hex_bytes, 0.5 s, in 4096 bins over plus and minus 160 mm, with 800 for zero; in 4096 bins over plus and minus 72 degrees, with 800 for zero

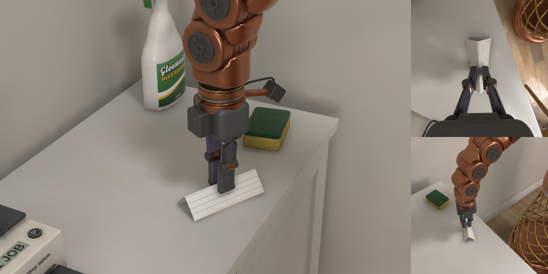R 14 560 850, 0 100 0, 56 0 -83, 11. Camera 1397, -1 50 87, 100 2 0

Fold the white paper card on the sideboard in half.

7FE8097C08447DF7E4FFF
